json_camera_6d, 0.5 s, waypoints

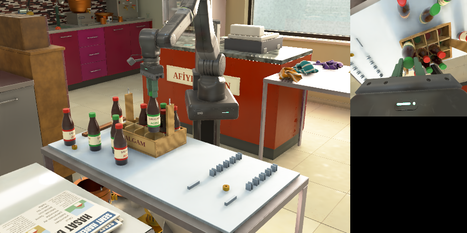R -92 -94 1566, 2 94 35, -55 -28 78, 27. Base. Camera 724, -2 -94 -34
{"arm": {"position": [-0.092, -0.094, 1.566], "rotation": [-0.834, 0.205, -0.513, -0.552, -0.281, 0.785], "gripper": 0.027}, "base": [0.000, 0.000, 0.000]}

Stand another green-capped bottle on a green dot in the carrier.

{"arm": {"position": [-0.092, -0.059, 1.578], "rotation": [-0.837, 0.201, -0.510, -0.548, -0.277, 0.789], "gripper": 0.000}, "base": [0.000, 0.000, 0.000]}
